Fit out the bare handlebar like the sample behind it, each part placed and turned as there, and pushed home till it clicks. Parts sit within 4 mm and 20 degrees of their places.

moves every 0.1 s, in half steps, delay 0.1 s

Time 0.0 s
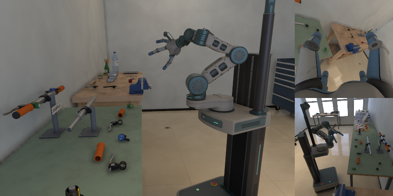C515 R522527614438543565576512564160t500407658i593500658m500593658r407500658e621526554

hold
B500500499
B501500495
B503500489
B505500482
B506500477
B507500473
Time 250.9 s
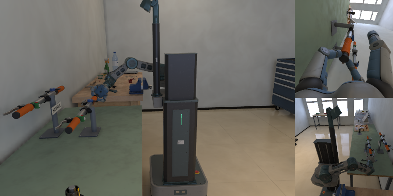C515 R410595608482516403437423499022t500479656i597500656m500521657r402500656e465548702

R502500498
hold
hold
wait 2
R499500490498498500500
R501500482496496500500
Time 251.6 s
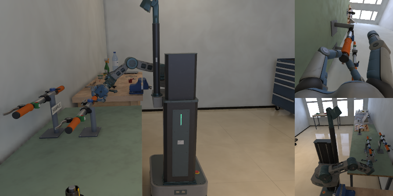C515 R410595608482516403437423499022t500479656i597500656m500521657r402500656e465548702

R501500484
hold
hold
hold
hold
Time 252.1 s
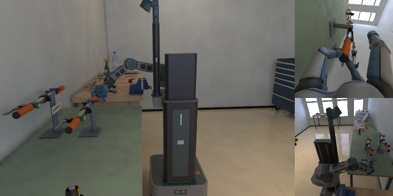C515 R410595606483514402437423500022t500479656i597500656m500521657r402500656e464550700

Rt500519490m500466476
Rt500501500m500501500
Rt500498500m500502500
Rt500496500m500504500
hold
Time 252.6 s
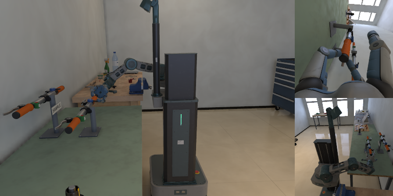C515 R410595606483514402437422500028t500477657i597500656m500524657r402500656e464550700

R500500500
Rt500499500i509500495m500502500r491500495
Rt500498500i515500492m500502500r485500491
R499500510t500498501i515500491r482500488
R498498528t500498501i514500490m500502501r486500490
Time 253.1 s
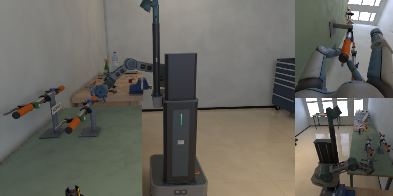C515 R410595606483514402437422500034t500473657i608500651m500527657r392500650e464550700

R491490537i513500490r489500492
R480478528i509500493r493500495
R476474508r494500495
R479478493i503500497
R489486481
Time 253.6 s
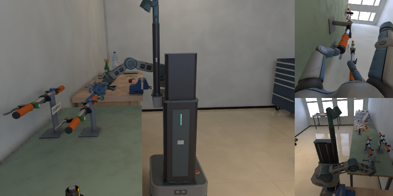C515 R406591611483514402437422500037t500472658i622500640m500529658r377500639e463549704

R498494468
R501498464i501500499
R503498452
R502498446t500499501
R502498448496500502500
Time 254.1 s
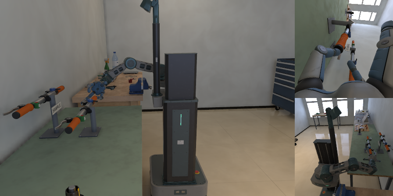C515 R405590609484516403436423498037t500472656i624500638m500529658r376500638e462548702

R501498460
R501498484t500498503
R506504500
R513514509t500498503
R521522509
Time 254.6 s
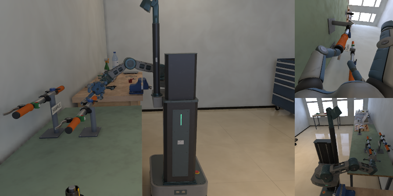C515 R405590609485515402437422498035t500474657i624500638m500529658r376500638e462549702

R522528500t500496503
R517522485t500497501
R508512477t500500499
R502502478t500501498
R501500488
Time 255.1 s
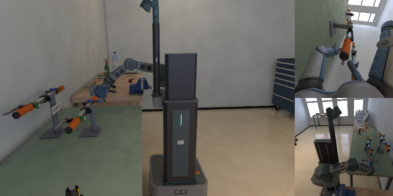C515 R409595607484514402437422499039t500470659i624500638m500529658r376500638e463550701

Rt500501499
R502500500
hold
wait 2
R502498498
hold
